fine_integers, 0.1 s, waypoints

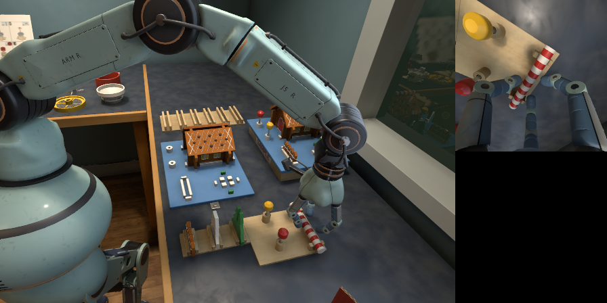R -51 -650 40, 0 0 -100, 37 -93 0, 38, tips 0 -27 147, 23 13 146, -24 13 147. Base. Camera -493 -479 532, 81 6 -58, 11 -99 5
-5108,-64999,4046,-30795,-5981,-10,3807,0,-2732,14661,2294,1346,14631,-2366,1337,14662,0,0,0

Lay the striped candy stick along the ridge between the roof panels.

-5108,-64999,3046,-30863,-5834,-20,3898,0,-2758,14651,2233,1285,14614,-2384,1368,14600,-22,-13,1
